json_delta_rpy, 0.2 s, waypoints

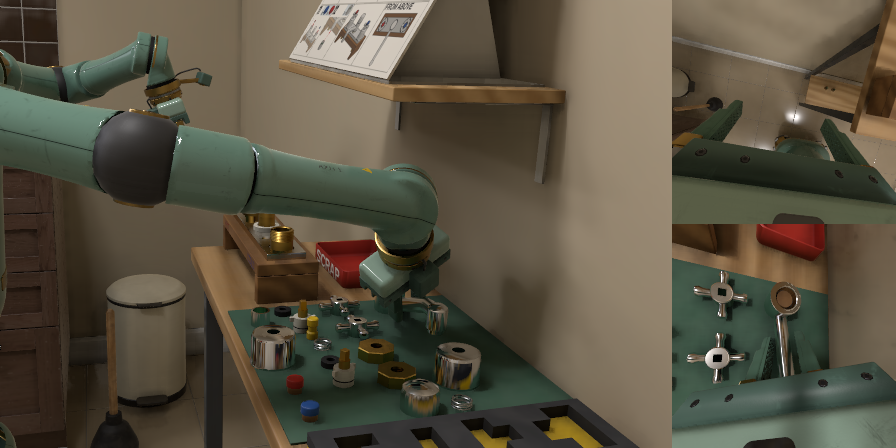R 686 -312 31, 30 53 -79, 86 21 47, 30. L 473 308 120, 34 0 -94, 0 -100 0, 110. Base. Camera 298 -1183 385, 30 92 -25, 95 -30 4

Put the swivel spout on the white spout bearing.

{"right": {"position": {"x": 1.4, "y": -0.6, "z": -1.7}, "rotation": {"roll": -0.1, "pitch": -0.1, "yaw": -0.1}}, "left": {"position": {"x": -0.1, "y": 0.0, "z": 0.1}}, "base": {"forward": 0.0, "left": 0.2, "turn_left": 0.0}}
